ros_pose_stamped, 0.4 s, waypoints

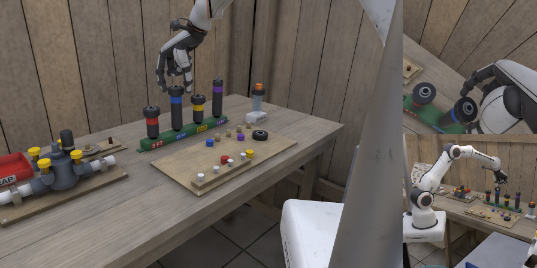R 647 488 967, 0 0 -100, 62 78 0, 27, tips -1 33 177, 43 99 178, 9 63 99, -14 59 88, -31 58 79. Base. Camera -270 280 1218, 90 12 -41, 13 -99 1
pose: {position: {x: 0.6475, y: 0.4881, z: 0.9669}, orientation: {x: 0.328, y: 0.945, z: 0.000, w: 0.001}}
gripper: {position: 0.0269}
thumb: {thumb_x: -0.0013, thumb_y: 0.0329, thumb_z: 0.1765}
index: {index_x: 0.0432, index_y: 0.0993, index_z: 0.1782}
middle: {middle_x: 0.0088, middle_y: 0.0629, middle_z: 0.0986}
ring: {ring_x: -0.0140, ring_y: 0.0595, ring_z: 0.0881}
little: {little_x: -0.0310, little_y: 0.0579, little_z: 0.0793}
base: {forward: 0.0000, left: 0.0000, turn_left: 0.000}

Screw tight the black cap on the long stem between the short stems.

pose: {position: {x: 0.6474, y: 0.4882, z: 0.9665}, orientation: {x: 0.329, y: 0.944, z: 0.000, w: 0.001}}
gripper: {position: 0.0000}
thumb: {thumb_x: 0.0053, thumb_y: 0.0521, thumb_z: 0.1760}
index: {index_x: 0.0400, index_y: 0.0807, index_z: 0.1752}
middle: {middle_x: 0.0088, middle_y: 0.0629, middle_z: 0.0983}
ring: {ring_x: -0.0140, ring_y: 0.0593, ring_z: 0.0877}
little: {little_x: -0.0307, little_y: 0.0579, little_z: 0.0794}
